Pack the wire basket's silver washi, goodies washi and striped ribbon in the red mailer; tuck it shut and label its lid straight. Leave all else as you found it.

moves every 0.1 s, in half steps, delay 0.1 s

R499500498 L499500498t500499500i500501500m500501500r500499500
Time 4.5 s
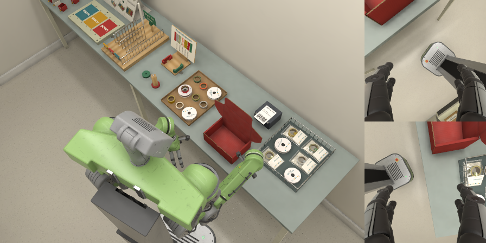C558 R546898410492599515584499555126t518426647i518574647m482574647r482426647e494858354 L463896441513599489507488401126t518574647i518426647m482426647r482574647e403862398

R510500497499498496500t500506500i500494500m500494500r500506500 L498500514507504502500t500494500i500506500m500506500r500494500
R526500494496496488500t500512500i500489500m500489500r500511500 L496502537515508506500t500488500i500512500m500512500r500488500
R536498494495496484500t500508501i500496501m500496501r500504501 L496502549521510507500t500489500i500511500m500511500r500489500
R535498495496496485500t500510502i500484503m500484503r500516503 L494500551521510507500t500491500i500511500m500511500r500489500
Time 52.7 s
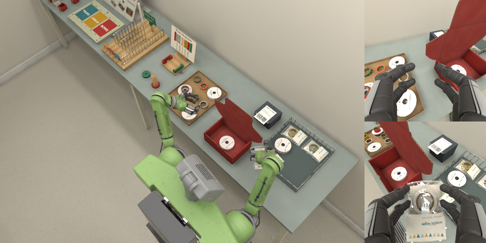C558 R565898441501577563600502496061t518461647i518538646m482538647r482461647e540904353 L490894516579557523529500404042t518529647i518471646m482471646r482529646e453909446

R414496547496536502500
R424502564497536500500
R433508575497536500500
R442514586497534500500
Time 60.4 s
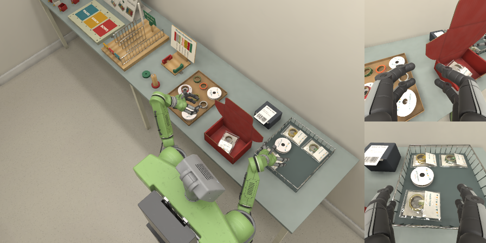C558 R592922448552567553571500430126t518426647i518574647m482574647r482426647e536916351 L489894516579557523529500404042t518529647i518471646m482471646r482529646e453909446

hold
hold
R503506502
R507520507
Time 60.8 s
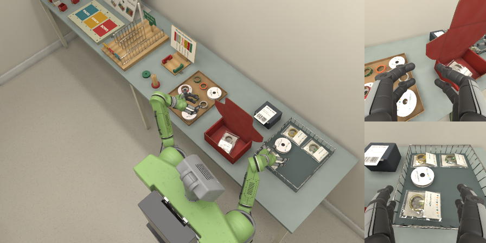C558 R592923449552567553571500430126t518426647i518574647m482574647r482426647e536918352 L490894516579557523528500404042t518529647i518471646m482471646r482529646e453909446

R511532512
R514540515500498500500
R510544514
R502542511
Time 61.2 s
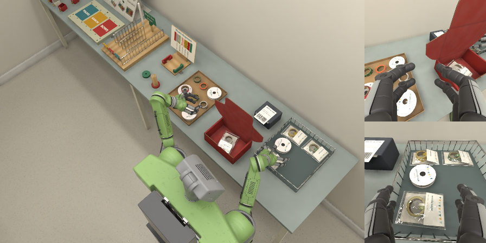C558 R595931452552567553572500430126t518426647i518574647m482574647r482426647e537920353 L490894516579557523529500404042t518529647i518471646m482471646r482529646e453909446

R497536508
R496530502
R497522500t500497499
R498514499
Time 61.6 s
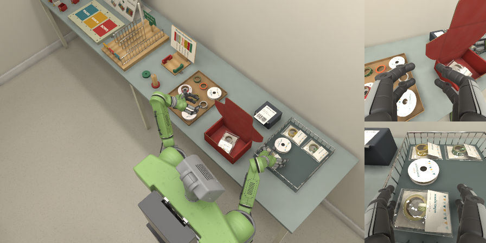C558 R595937453552567553572500430126t519428647i518574647m482574647r482426647e537922352 L490894516579557523529500404042t518529647i518471646m482471646r482529646e453909446

R500508497r500500499
R500506497t500497499
hold
hold
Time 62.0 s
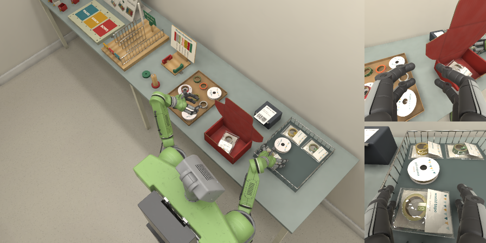C558 R595938453552567554572500430126t519427647i518574647m482574647r482426646e537922352 L489894516579557523529500404042t518529647i518471646m482471646r482529646e453909446

Rt500497498
Rt499496498
Rm500499499
hold
Rt500496498
Rt500496498
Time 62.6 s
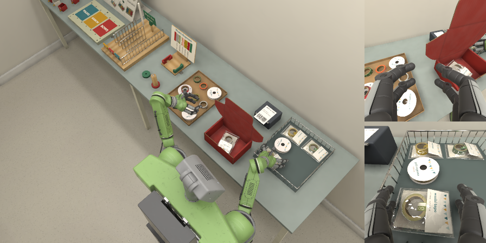C558 R595938453552567554572500430126t518427646i518574647m482574646r482425646e537922352 L490894516579557523529500404042t518529647i518471646m482471646r482529646e453909446

Rm500499501r500501501
hold
Rt500500499i500498500m500496501r500503501
Rt500507500i500493500m500491501r500509501
Rt500513500i500489499m500487500r500513500
Rt500512500i500489499m500487500r500513500
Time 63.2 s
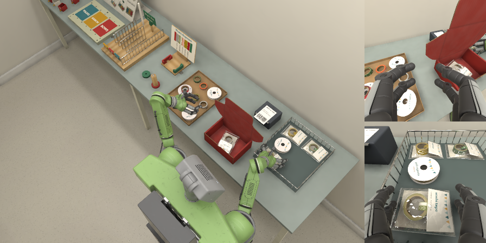C558 R594938454552567554572500431116t518434646i518566647m482569646r482431646e537922352 L489894516579557523529500404042t518529647i518471646m482471646r482529646e453909446

Rt500508500i500489499m500486500r500513500
Rt500505500i500488500m500484501r500514501
Rt500504500i500487500m500484501r500515501
Rt500504500i500494500m500485501r500503501
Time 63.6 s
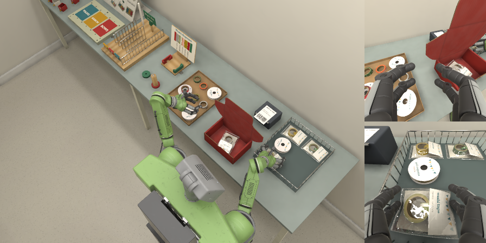C558 R594938454552567554572500430091t518444646i518551646m482559645r482440645e537922352 L489894516579557523529500404042t518529647i518471646m482471646r482529646e453909446

Rt500505500i500495500m500491501r500501501
Rt500507500m500491501
Rt500507500m500491501
Rt500500501m500492501
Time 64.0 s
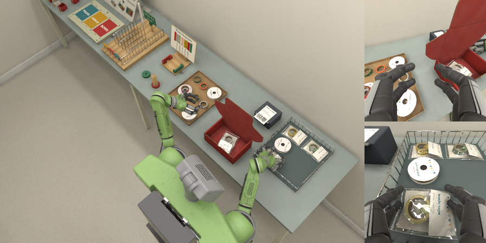C558 R595938453552567554572500431079t518452646i518547646m482554645r482439646e537922352 L489894516579557523529500404042t518529647i518471646m482471646r482529646e453909446

Rt500499500m500493501
Rt501500500m500494501
Rt500502500
Rt500502500
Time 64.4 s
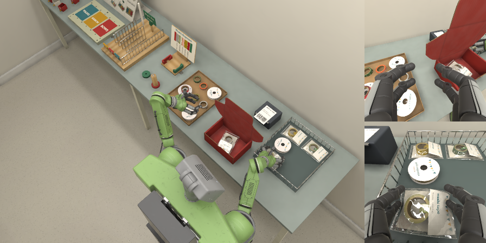C558 R594938454552567554572500431079t519451647i518547646m482552646r482438646e537922352 L489894516579557523529500404042t518529647i518471646m482471646r482529646e453909446

Rr500503501
Rr500503501
Rt500501500
Rt500498500i500497500m500495501r500506501
Rt500502500i500491500m500490501r500512502
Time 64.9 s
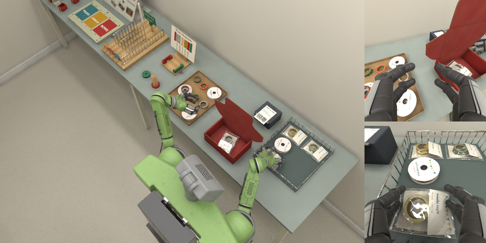C558 R594938454552567553572500431078t518453647i518547646m482552646r482437646e537922352 L489894516579557523529500404042t518529647i518471646m482471646r482529646e453909446

Rt500506500i500486499m500484500r500518502
Rt500508500i500486499m500482500r500519502
Rt500507500i500490499m500483500r500518502
Rt500506499i500493499m500484499r500517500
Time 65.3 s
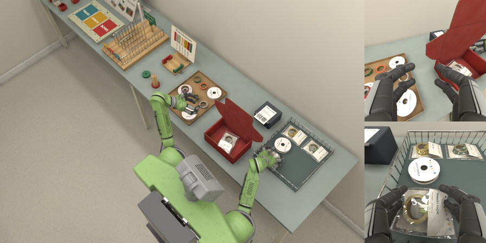C558 R594938454552567554572500431057t518459647i518532646m482545646r482445647e537922352 L489894516579557523529500404042t518529647i518471646m482471646r482529646e453909446

R502500497t500494500i500515501m500502500r500509499
R502490497t500492500i500519501m500504500r500509499
R501472496i500519500m500505500r500508499
R498456496i500507500r500508500
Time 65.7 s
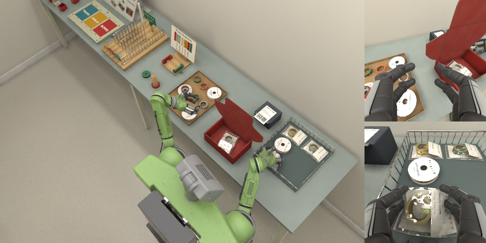C558 R595936454552567553572500430073t518455647i518544647m482549646r482451646e537921353 L490894516579557523529500404042t518529647i518471646m482471646r482529646e453909446

R496442495i500501500
R494430491i500498500m500495500
R491430489m500494501r500506501
R491436489m500493501
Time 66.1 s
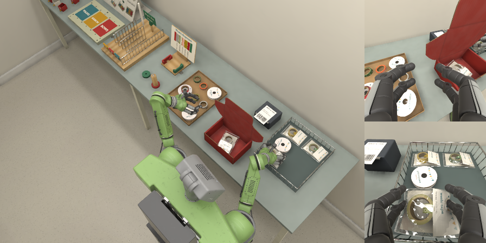C558 R594923453552567554572500430078t518454646i518548646m482551646r482453646e538917355 L489894516579557523529500404042t518529647i518471646m482471646r482529646e453909446

R492446490m500493501
R494460491m500493500
R497478493m500493500
R498492496m500493500
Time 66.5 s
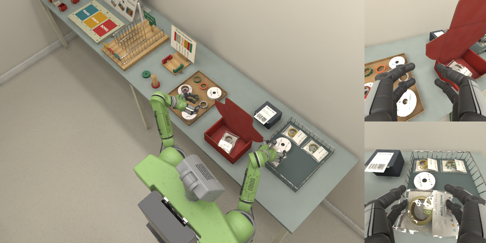C558 R592913451552567554572500430077t518454646i518547646m482549647r482454647e538913356 L490894516579557523529500404042t518529647i518471646m482471646r482529646e453909446

R500498497m500493500
Rm500493500
hold
Rm500494500
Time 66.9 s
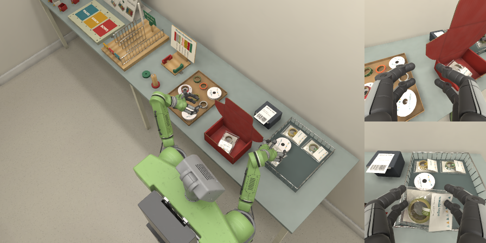C558 R592913451552567553572500430077t518454646i518547646m482546647r482454647e538913356 L490894516579557523529500404042t518529647i518471646m482471646r482529646e453909446

hold
hold
Rr500504499
Rm500496500
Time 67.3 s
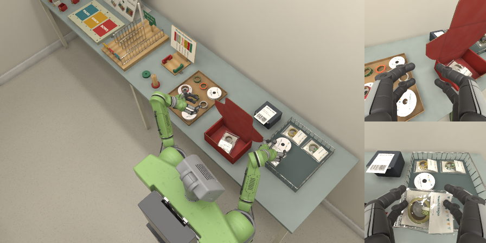C558 R592913451552567553572500430077t518454646i518547646m482546647r482454647e538913356 L490894516579557523529500404042t518529647i518471646m482471646r482529646e453909446

hold
Rr500504500
hold
hold
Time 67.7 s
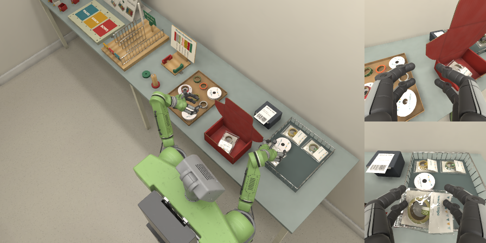C558 R592913451552567553572500430077t518454646i518547646m482546647r482454646e538913356 L490894516579557523529500404042t518529647i518471646m482471646r482529646e453909446

hold
Rm500497500
hold
hold
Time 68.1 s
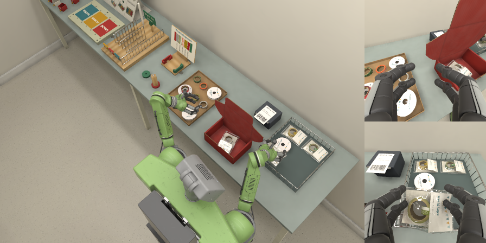C558 R592913451552567553572500430077t518454646i518547646m482546647r482454646e538913356 L490894516579557523529500404042t518529647i518471646m482471646r482529646e453909446

hold
Rm500497500
hold
Rr500504501
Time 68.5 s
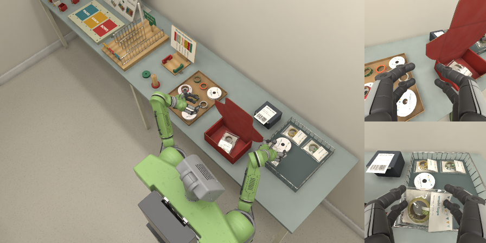C558 R592913451552567553572500430077t518454646i518547646m482546647r482454646e538913356 L490894516579557523529500404042t518529647i518471646m482471646r482529646e453909446

hold
hold
Rm500497500
hold
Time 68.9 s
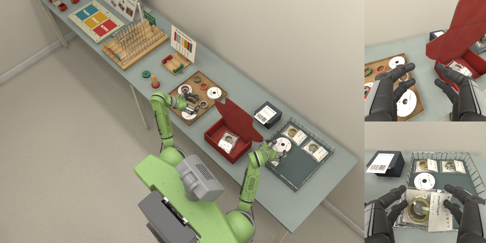C558 R592913451552567553572500430077t518454646i518547646m482546647r482453647e538913356 L490894516579557523529500404042t518529647i518471646m482471646r482529646e453909446

hold
hold
hold
hold
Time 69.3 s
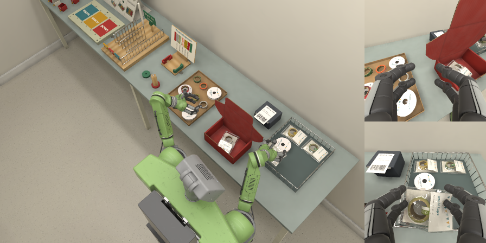C558 R592913451552567553572500430077t518454646i518547646m482546647r482453647e538913356 L490894516579557523529500404042t518529647i518471646m482471646r482529646e453909446

Rm500497500r500504499
hold
hold
Rr500504500
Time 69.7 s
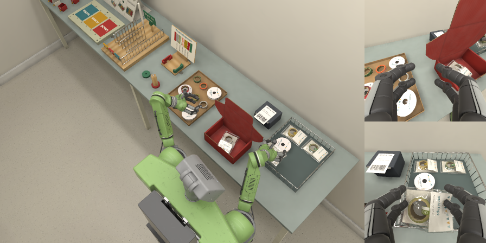C558 R592913451552567553572500430077t518454646i518547646m482547647r482454646e538913356 L490894516579557523529500404042t518529647i518471646m482471646r482529646e453909446

hold
hold
hold
hold
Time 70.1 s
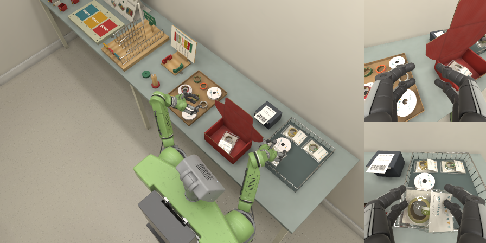C558 R592913451552567553572500430077t518454646i518547646m482547647r482454646e538913356 L490894516579557523529500404042t518529647i518471646m482471646r482529646e453909446

hold
hold
hold
hold
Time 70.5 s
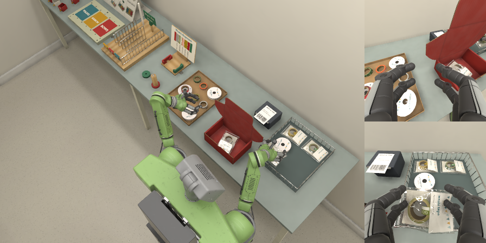C558 R592913451552567553572500430077t518454646i518547646m482547647r482454646e538913356 L490894516579557523529500404042t518529647i518471646m482471646r482529646e453909446

hold
hold
hold
hold
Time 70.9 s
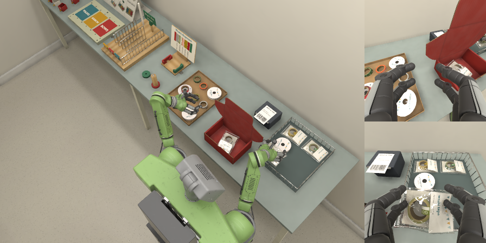C558 R592913451552567553572500430077t518454646i518547646m482547647r482454646e538913356 L490894516579557523529500404042t518529647i518471646m482471646r482529646e453909446

hold
hold
hold
hold
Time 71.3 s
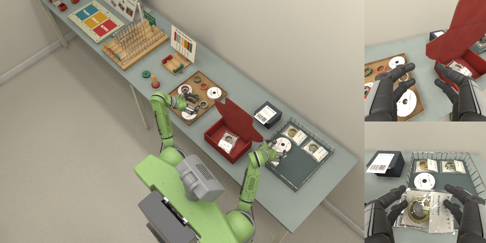C558 R592913451552567553572500430077t518454646i518547646m482547647r482454646e538913356 L490894516579557523529500404042t518529647i518471646m482471646r482529646e453909446

hold
Rr500504501
R493498495
R477494494501500498500
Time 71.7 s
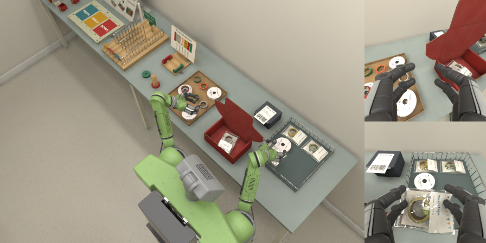C558 R592913451552567553572500430077t518454646i518547646m482547647r482453647e538913356 L490894516579557523529500404042t518529647i518471646m482471646r482529646e453909446

R455488491505498496500r500504500
R433482488506496495500
R416480491506496495500
R407480504505496496500
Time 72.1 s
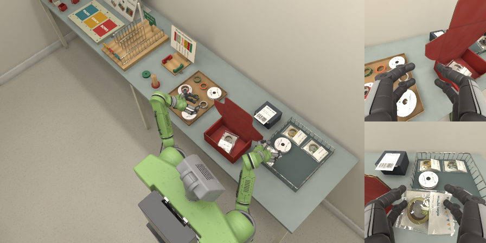C558 R581910449553563557573500432077t518454646i518547646m482547647r482454647e533915352 L490894516579557523528500404042t518529647i518471646m482471646r482529646e453909446

R406480520504496498500
R409482539501496498500
R415486555499494502500r500504499
R423490566498494503500m500496500
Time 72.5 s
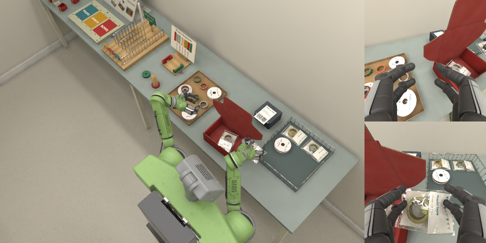C558 R560906456552561559575500434077t518454646i518547646m482547647r482454647e528912357 L489894516579557523529500404042t518529647i518471646m482471646r482529646e453909446

R428490569495494504500
R430490573495494504500
R434496574497494505500
R439510570497494505500
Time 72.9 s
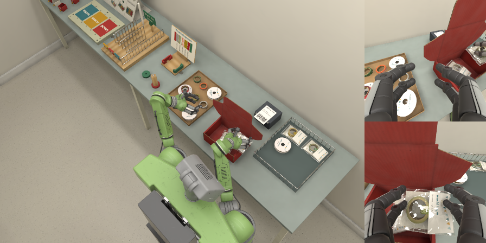C558 R546905470549564559577499436077t518454646i518547646m482547647r482454646e524906368 L490894516578557523529500404042t518529647i518471646m482471646r482529646e453909446

R453528557
R473552535500498503500
R491568516500498503500
R500572500
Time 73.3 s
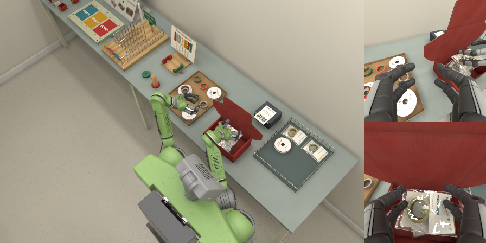C558 R535913483546567558578500438077t518454646i518547646m482547647r482454646e520904377 L489894516579557523529500404042t518529647i518471646m482471646r482529646e453909445

R499564492r500503500
R495552489
R494536491
R496524492
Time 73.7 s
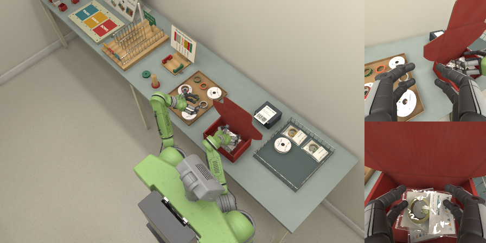C558 R535926482546567559579500438077t518454646i518547646m482547647r482453646e520910373 L490894516579557523528500404042t518529647i518471646m482471646r482529646e453909446

R497516493
hold
hold
Rm500496500r500504501
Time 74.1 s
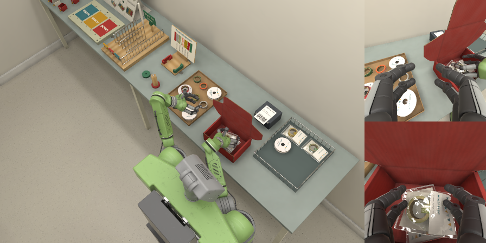C558 R534929482546567559579500438077t518454646i518547646m482546647r482453646e520911373 L490894516579557523529500404042t518529647i518471646m482471646r482529646e453909446

hold
hold
hold
Rr500503500
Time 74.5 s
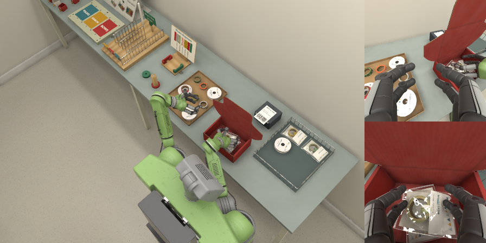C558 R534929482546567559579500438077t518454646i518547646m482546647r482454647e520911373 L490894516579557523529500404042t518529647i518471646m482471646r482529646e453909446

hold
hold
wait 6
Rm500497500r500503499
hold
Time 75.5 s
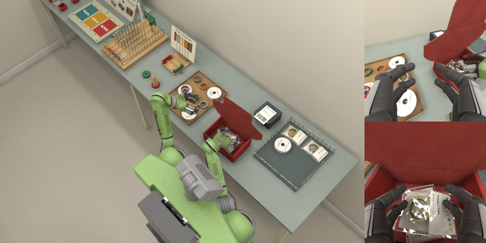C558 R534929481546567559579500439077t518454646i518547646m482546647r482454647e520911373 L490894516579557523529500404042t518529647i518471646m482471646r482529646e453909446

hold
Rr500503500
hold
hold
hold
